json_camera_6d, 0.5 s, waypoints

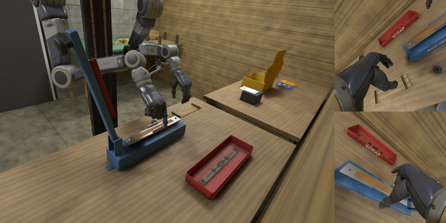R -46 30 735, -8 88 47, 69 38 -61, 72, tips 15 -12 123, 15 105 124, 7 44 75, -10 40 66, -21 39 59. L 60 -67 943, -11 86 49, -70 -42 58, 51, tips 15 -14 125, 24 -80 126, 7 -80 126, -10 -40 66, -21 -39 59. Base. Camera 1325, 10 -86 -50
{"right": {"position": [-0.046, 0.030, 0.735], "rotation": [0.717, -0.276, 0.640, 0.693, 0.383, -0.611], "gripper": 0.072, "thumb": [0.015, -0.012, 0.123], "index": [0.015, 0.105, 0.124], "middle": [0.007, 0.044, 0.075], "ring": [-0.010, 0.040, 0.066], "little": [-0.021, 0.039, 0.059]}, "left": {"position": [0.060, -0.067, 0.943], "rotation": [-0.702, 0.288, -0.652, -0.705, -0.416, 0.575], "gripper": 0.051, "thumb": [0.015, -0.014, 0.125], "index": [0.024, -0.080, 0.126], "middle": [0.007, -0.080, 0.126], "ring": [-0.010, -0.040, 0.066], "little": [-0.021, -0.039, 0.059]}, "base": [0.000, 0.000, 0.000]}

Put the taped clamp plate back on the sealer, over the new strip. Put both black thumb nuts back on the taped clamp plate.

{"right": {"position": [-0.101, 0.029, 0.736], "rotation": [0.642, -0.212, 0.737, 0.752, 0.363, -0.550], "gripper": 0.042, "thumb": [0.015, 0.010, 0.125], "index": [0.015, 0.085, 0.126], "middle": [0.007, 0.044, 0.075], "ring": [-0.010, 0.040, 0.066], "little": [-0.021, 0.040, 0.059]}, "left": {"position": [0.020, -0.056, 0.920], "rotation": [-0.776, 0.239, -0.584, -0.622, -0.444, 0.644], "gripper": 0.052, "thumb": [0.015, -0.013, 0.125], "index": [0.024, -0.080, 0.126], "middle": [0.007, -0.081, 0.126], "ring": [-0.010, -0.040, 0.066], "little": [-0.021, -0.039, 0.059]}, "base": [0.000, 0.000, 0.000]}
